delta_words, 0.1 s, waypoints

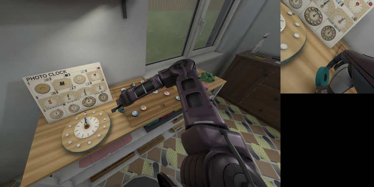R -127 494 388, -1 100 -1, -56 0 83, 26, tips 13 12 104, 13 64 105, 6 38 53, -8 35 48, -18 34 43. Base. Camera 550, 0 67 74, 100 0 0

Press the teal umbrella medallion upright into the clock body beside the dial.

R right 17 down 1 away 44 tipnear 13 tipleft 19 close 15t501522495i502478494m500500500r499501499l500500500 B500500500
